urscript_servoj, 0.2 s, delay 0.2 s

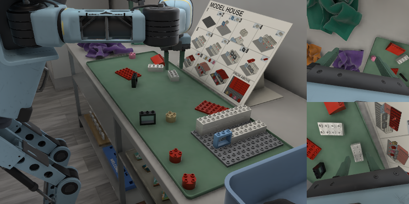R joints 117 31 -95 90 90 -84 -16, 551 -155 57, 1 0 -100, 96 -28 1, 46. L joints 134 40 -103 87 103 -89 46, 564 241 162, 0 0 -100, 0 -100 0, 110. Torso joints 404. Base. Camera 21 -1059 490, 38 78 -50, 90 -44 0
servoj([2.0402, 0.5486, -1.6608, 1.5670, 1.5659, -1.4742, -0.2715]) # right
rq_move(147) # right
servoj([2.3438, 0.6898, -1.8040, 1.5208, 1.8051, -1.5459, 0.8027]) # left
rq_move(0) # left
set_torso([0.404])
set_base([0.000, 0.000, 0.0000])

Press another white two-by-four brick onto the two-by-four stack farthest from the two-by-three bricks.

servoj([1.9934, 0.5393, -1.6736, 1.5547, 1.5273, -1.4367, -0.2608]) # right
set_base([0.000, 0.000, 0.0002])
